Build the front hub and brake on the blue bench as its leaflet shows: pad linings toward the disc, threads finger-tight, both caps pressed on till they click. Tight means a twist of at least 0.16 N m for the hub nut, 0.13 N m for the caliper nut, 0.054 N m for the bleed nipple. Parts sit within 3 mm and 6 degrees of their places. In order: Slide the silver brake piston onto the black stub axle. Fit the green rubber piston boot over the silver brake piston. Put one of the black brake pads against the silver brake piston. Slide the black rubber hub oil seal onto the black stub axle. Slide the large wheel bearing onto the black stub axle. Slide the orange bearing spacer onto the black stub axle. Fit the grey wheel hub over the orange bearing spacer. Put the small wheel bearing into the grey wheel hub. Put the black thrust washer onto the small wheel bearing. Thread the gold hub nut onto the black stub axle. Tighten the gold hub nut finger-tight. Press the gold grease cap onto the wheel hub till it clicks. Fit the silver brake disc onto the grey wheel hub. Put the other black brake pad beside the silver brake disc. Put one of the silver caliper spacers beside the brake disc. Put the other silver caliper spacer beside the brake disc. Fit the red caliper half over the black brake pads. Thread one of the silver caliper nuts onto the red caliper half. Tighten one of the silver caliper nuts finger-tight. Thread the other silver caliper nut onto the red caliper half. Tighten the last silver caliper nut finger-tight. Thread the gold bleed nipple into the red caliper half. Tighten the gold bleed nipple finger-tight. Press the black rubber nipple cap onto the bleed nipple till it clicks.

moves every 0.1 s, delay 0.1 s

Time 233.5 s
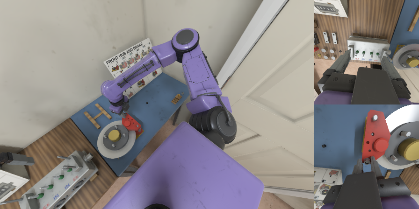C556 R458639325500600500466500406026e532552349 L384608251500600500570500572094e445506216 E454556

hold
hold
R500500500
R500500500500512500500
R500500500500534500500
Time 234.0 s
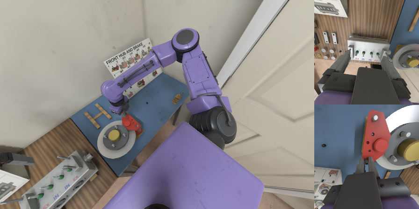C556 R458639325500600500466500406014e531551349 L384608251500600500570500572094e445506216 E454556

R500500500500554500500e494485493
R500500500500566500500
R500500500500569500500
R500500500500570500500e492479489
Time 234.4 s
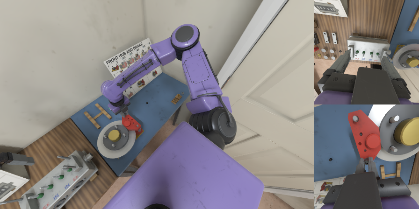C556 R458639325500600500420500440014e529545346 L384607251500600500570500572094e445506216 E454556

R500500500500571499500
R500500500500571499500
R500500500500571499500e489477484
R500500500500570500500
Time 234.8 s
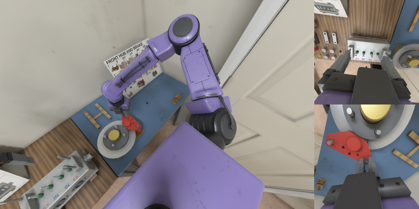C556 R457639325500600500401500517014e526538341 L384607251500600500570500572094e445506216 E454556

R501500500500570500500
R501500500500571500500e486477479
R501500500500571499500
R501500500500571499500
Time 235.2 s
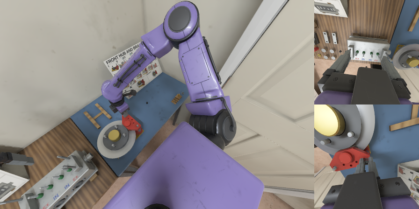C556 R458639325499600500444500583014e522530335 L384607251500600500570500572094e445506216 E454556

R501500500500570499500
R501500500500570499500e483480471
R501500500500570500500
R501500500500571500500
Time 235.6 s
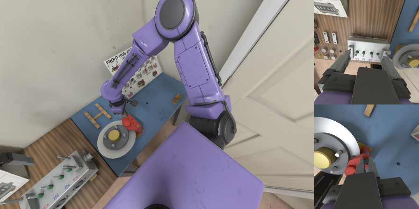C556 R458639325500600500521500598014e516523325 L384608251500600500570500572094e445506216 E454556

R501500500500570500500
R501500500500570499500
R501500500500570499500e483490469
R501500500500570499500
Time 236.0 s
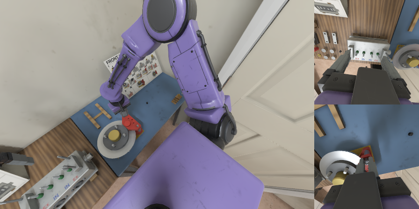C556 R458639325500600500585500553014e510519315 L384607251500600500570500572094e445506216 E454556

R501500500500570500500
R500500500500570500500
R500500500500571500500
R500500500500571499500e484499470
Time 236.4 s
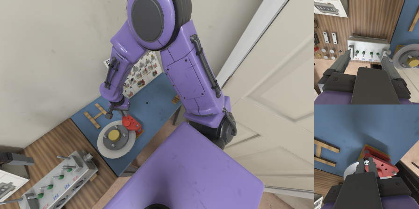C556 R458639325500600499597500476014e505517305 L384607251500600500570500572094e445506216 E454556

R500500500501558499500
R500500500501536499500
R500500500501516500500
hold
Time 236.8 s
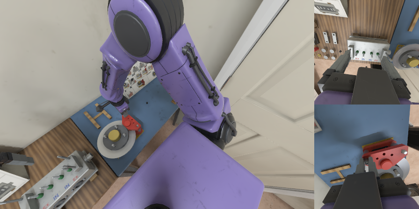C556 R458639325500600500566500425014e501517298 L384607251500600500570500572094e445506216 E454556

hold
hold
R500500500500500500514
R500500500500500500512
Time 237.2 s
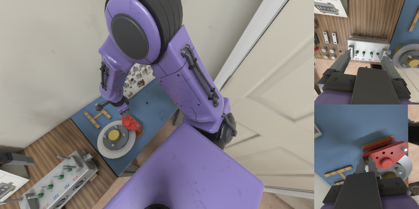C556 R458639325500600500564500423020e501517298 L384607251500600500570500572094e445506216 E454556

hold
hold
R500500500500488500500
R500500500500466500500
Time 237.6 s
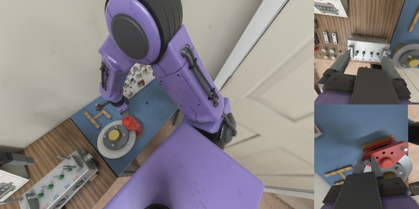C556 R458639325500600500564500423026e501517298 L384607251500600500570500572094e445506216 E454556

R500500500500446500500
R500500500500434500500
R500500500500431500500e517502532
R500499500500430500500
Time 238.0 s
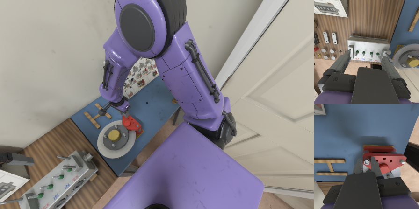C556 R458639325500600500596500471026e505517306 L384607251500600500570500572094e445506216 E454556

R500500500500430500500
R500499500500430500500
R500500500500430500500
R500500500500430500500e518512533
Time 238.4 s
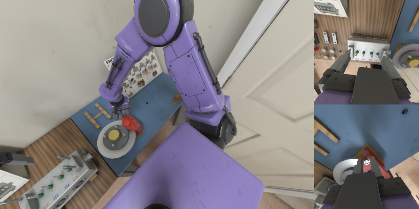C556 R458639325500600500587500549026e511520317 L384607251500600500570500572094e445506216 E454556

R500500500500430500500
R500500500500430500500
R500500500500430500500
R500500500500430500500e519521531
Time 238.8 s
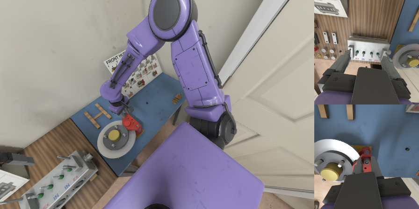C556 R458639325500600500525500597026e517525327 L384607251500600500570500572094e445506216 E454556

R500500500500430500500
R500500500500430501500
R500500500500430501500
R501500500500430500500e515524523
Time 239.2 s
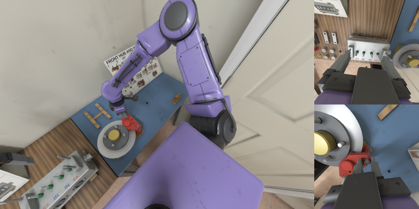C556 R458639325500600500448500585026e523532336 L384607251500600500570500572094e445506216 E454556

R500500500500430500500
R500500500500430500500
R500500500500429501500e512524517
R500500500500429501500
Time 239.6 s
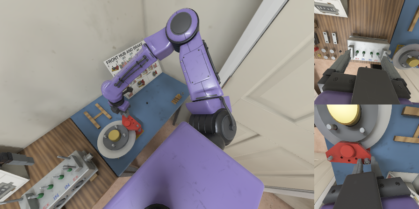C556 R458639325500600500402500521026e527540343 L384608251500600500570500572094e445506216 E454556

R500500500500429501500e511524514
R500500500501430500500
R500500500501430500500
R500500500500430500500e509521510
